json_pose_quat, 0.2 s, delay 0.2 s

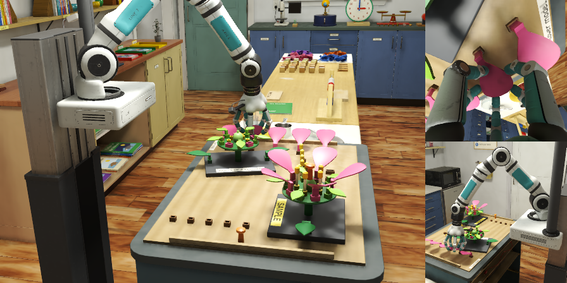R 498 309 80, 0 25 -97, 0 97 25, 58, tips 0 -36 146, 36 -12 146, 22 30 146, -22 30 146, -37 -12 146. Base. Camera 770 -1396 634, -23 92 -33, 97 23 -3
{"arm": {"position": [0.498, 0.309, 0.080], "rotation": [0.002, -0.001, -0.992, -0.125], "gripper": 0.058, "thumb": [0.000, -0.036, 0.146], "index": [0.036, -0.012, 0.146], "middle": [0.022, 0.030, 0.146], "ring": [-0.022, 0.030, 0.146], "little": [-0.037, -0.012, 0.146]}, "base": [0.000, 0.000, 0.000]}

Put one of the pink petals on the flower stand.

{"arm": {"position": [0.498, 0.309, 0.103], "gripper": 0.055, "index": [0.034, -0.011, 0.145], "middle": [0.021, 0.028, 0.146], "ring": [-0.022, 0.029, 0.146], "little": [-0.034, -0.011, 0.146]}}
